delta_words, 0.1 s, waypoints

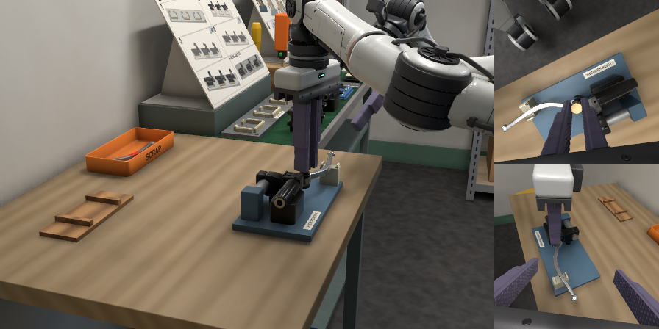R 152 318 1121, -58 66 -48, -63 0 77, 128. L 99 367 1000, 0 100 0, -61 0 -79, 17. Base. Camera 455, 0 35 94, 100 0 0

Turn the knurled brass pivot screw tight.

R left 1 tipaway 0 close 1 L left 1 cw 5 open 9 B500500500
